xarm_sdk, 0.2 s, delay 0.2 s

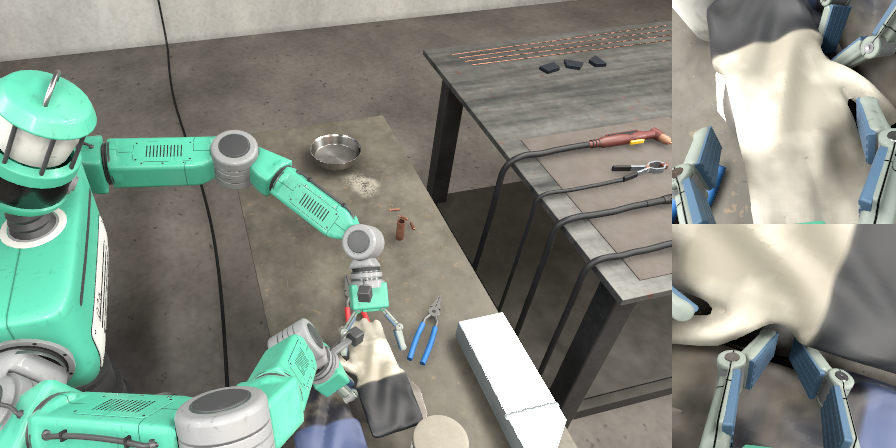R 525 -207 51, 46 8 -88, 16 -99 0, 14. L 589 -146 69, -9 -74 -67, -99 12 0, 100. Base. Camera 342 -794 1054, 18 71 -68, 97 -24 1
right.set_servo_cartesian([524.8, -207.4, 51.3, -179.9, -27.8, 9.2])
right.set_gripper_position(100)
left.set_servo_cartesian([589.3, -145.5, 68.9, 179.8, -48.3, -96.9])
left.set_gripper_position(734)
base.move(0.0, 0.0, 0.0)

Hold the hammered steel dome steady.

right.set_servo_cartesian([524.6, -209.1, 44.6, -180.0, -27.0, 9.2])
right.set_gripper_position(96)
left.set_servo_cartesian([590.1, -144.4, 72.2, 179.7, -48.3, -96.8])
base.move(0.0, 0.1, 0.0)
